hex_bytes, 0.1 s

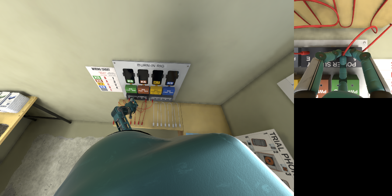R -123 747 450, 6 49 87, -84 -44 31, 5, tips 0 -12 152, 11 6 151, -6 4 148. Base. Head -30 57. Camera 855, 0 84 54, 100 0 0

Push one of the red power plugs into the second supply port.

7F780780A7DB7C6803ED58008008007F27FF7FF8047F1800800800800800800
